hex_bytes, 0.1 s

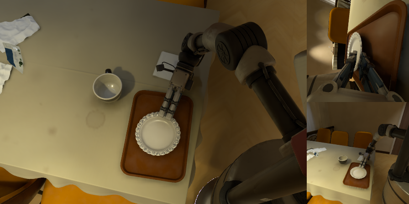R 25 1016 389, -38 42 -82, 18 91 38, 14. Camera 1813, -2 92 39, 100 2 0

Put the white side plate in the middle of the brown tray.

800800800800800800C43
